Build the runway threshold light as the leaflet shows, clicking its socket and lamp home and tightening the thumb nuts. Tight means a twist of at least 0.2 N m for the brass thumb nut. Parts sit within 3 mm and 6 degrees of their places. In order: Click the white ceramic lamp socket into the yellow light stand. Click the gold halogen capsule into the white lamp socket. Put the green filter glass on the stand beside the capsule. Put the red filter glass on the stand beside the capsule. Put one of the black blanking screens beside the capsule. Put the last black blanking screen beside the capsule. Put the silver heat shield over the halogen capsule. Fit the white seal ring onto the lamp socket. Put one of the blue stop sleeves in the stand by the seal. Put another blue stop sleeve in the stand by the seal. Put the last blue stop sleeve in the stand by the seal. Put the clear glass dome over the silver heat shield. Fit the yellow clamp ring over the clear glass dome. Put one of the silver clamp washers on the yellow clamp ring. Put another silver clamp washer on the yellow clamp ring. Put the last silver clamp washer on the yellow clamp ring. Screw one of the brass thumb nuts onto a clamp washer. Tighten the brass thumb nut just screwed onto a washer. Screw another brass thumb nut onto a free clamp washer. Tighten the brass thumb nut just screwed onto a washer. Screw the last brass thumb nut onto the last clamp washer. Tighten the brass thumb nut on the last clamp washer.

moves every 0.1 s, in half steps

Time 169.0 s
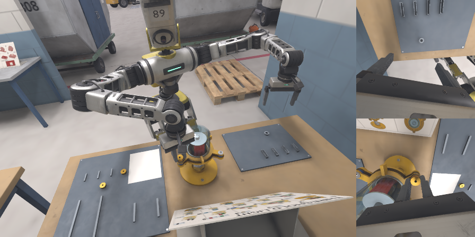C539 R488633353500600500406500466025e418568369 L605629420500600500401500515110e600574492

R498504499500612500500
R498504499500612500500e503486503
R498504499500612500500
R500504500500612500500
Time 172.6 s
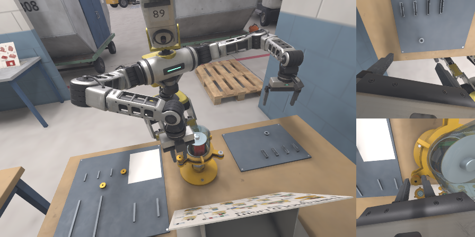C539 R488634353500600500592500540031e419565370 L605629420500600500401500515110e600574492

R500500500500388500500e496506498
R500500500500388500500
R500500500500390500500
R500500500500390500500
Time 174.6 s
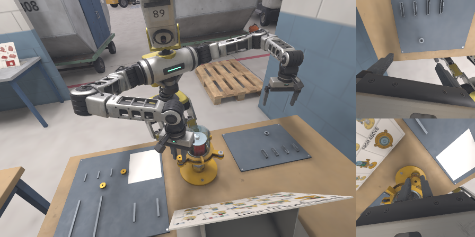C539 R488633353500600500411500546025e417571369 L605629420500600500401500515110e600574492

R500500500500610500500
R500500500500610500500
R500500500500608500500e501488503
R500500500500608500500
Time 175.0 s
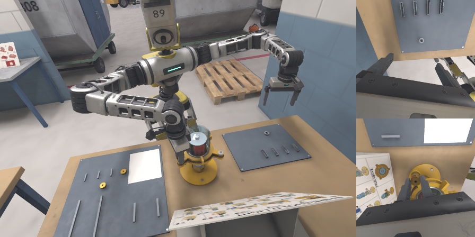C539 R488633353500600500473500596025e418569369 L605629420500600500401500515110e600574492

R500500500500610500500
R500500500500610500500
R500500500500610500500e503486503
R501500498500610500500
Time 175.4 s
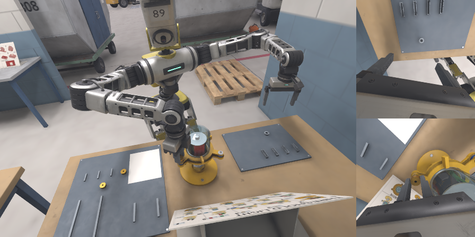C539 R488633353500600500553500585025e418566370 L605629420500600500401500515110e600574492

R501502498500610500500
R501502498500610500500
R501502498500610500500e502484505
R501502498500610500500
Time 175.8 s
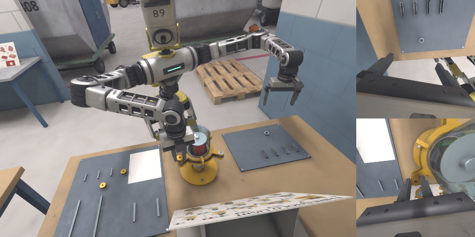C539 R488633353500600500598500518025e419564370 L605629420500600500401500515110e600574492

R501502498500610500500
R501502498498610499500
R501502498500610500500e504482506
R498502499500610500500
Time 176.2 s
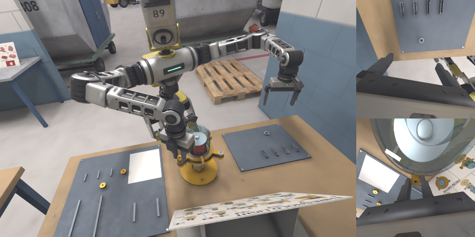C539 R488634353500600500579500439025e420561371 L605629420500600500401500515110e600574492

R498502499500608500500
R498502499500602500500
R498502499500564500500
hold
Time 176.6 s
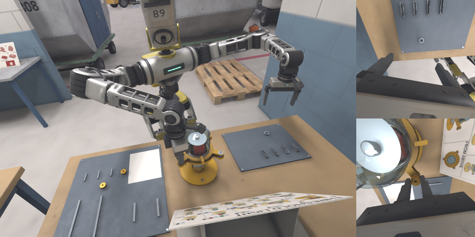C539 R488634353500600500523500403025e421558372 L605629420500600500401500515110e600574492

hold
R498502499499500502500
hold
hold
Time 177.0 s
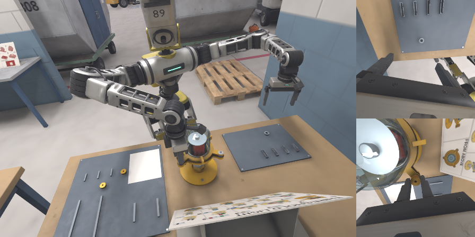C539 R488634353500600500522500402025e421558372 L605629420500600500401500515110e600574492

R498502499500454500510
R498502499500406500506
R501500498500390500500e497510497
R502498501500390500500
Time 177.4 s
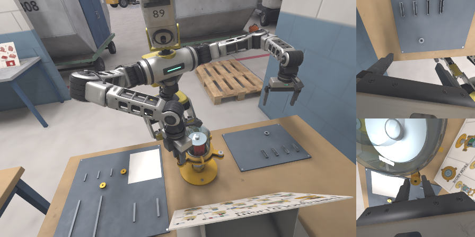C539 R487634353500600500570500428031e420560371 L605629420500600500401500515110e600574492

R502498501498390499500
R500500500498390499500
R500500500500390500500
R500500500500390500500
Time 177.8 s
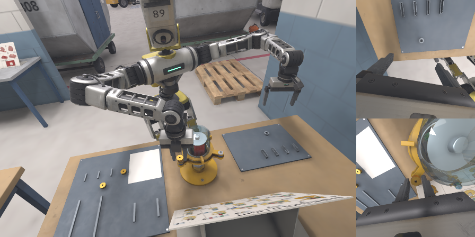C539 R488634353500600500600500503031e419564370 L605629420500600500401500515110e600574492

R500500500500390500500e499508497
R500500500500388500500
R502500501500390500500
R500502500500390500500
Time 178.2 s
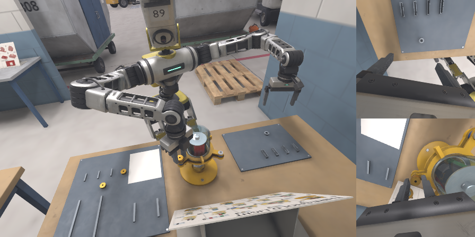C539 R488634353500600500564500577031e418566370 L605629420500600500401500515110e600574492

R500500500500390500500e496508498
R500500500500390500500
R500498500500390500500
R498500499500390500500
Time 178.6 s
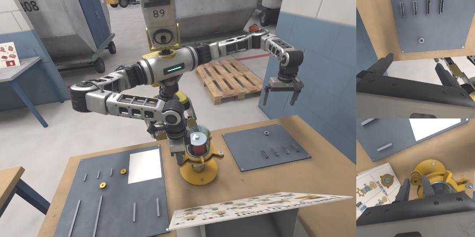C539 R488634353500600500486500599031e418569369 L605629420500600500401500515110e600574492

R500502500500390500500e498506499
R500500500500388500500
R502498501500388500500
R500500500500390500500
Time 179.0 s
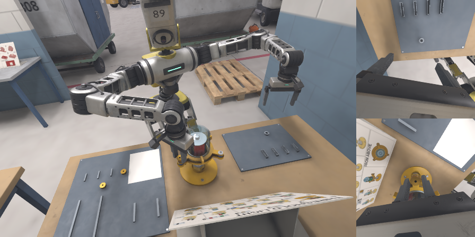C539 R488633353500600500417500556031e417571369 L605629420500600500401500515110e600574492

R500502500500390500500e501506498
R500500500500390500500
R500500500500390500500
R500502500500406500469
